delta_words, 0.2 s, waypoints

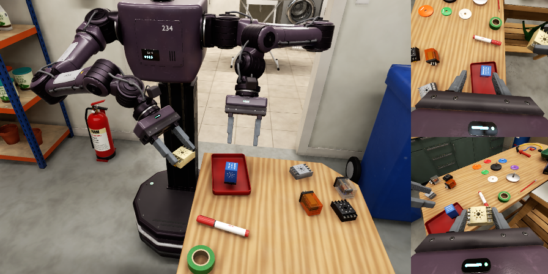R -58 448 563, 65 57 -50, -61 0 -79, 56. L 105 464 639, -9 82 -57, -99 0 16, 59. Camera 607, 0 58 82, 100 0 0

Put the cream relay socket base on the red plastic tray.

R right 0 tipaway 0 close 10 L right 40 up 25 away 4 tipaway 0 open 16
